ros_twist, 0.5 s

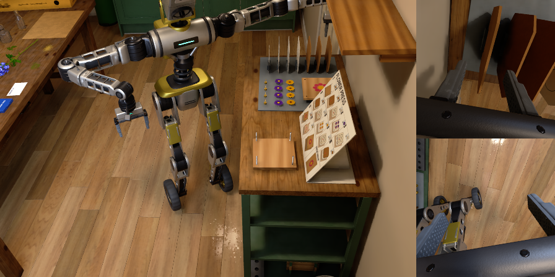R 300 -340 125, 0 0 -100, 0 -100 0, 110. L 129 782 205, -1 -3 -100, -48 -88 3, 52. Base. Camera 1704 -466 1253, -71 23 -67, 37 92 -8

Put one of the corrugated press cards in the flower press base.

right_twist: {linear: {x: 0.000, y: 0.000, z: 0.000}, angular: {x: 0.00, y: 0.00, z: 0.00}}
right_gripper: {position: 0.110}
left_twist: {linear: {x: 0.000, y: -0.007, z: -0.068}, angular: {x: 0.00, y: 0.00, z: 0.00}}
left_gripper: {position: 0.020}
cmd_vel: {linear: {x: 0.000, y: 0.000}, angular: {z: 0.000}}
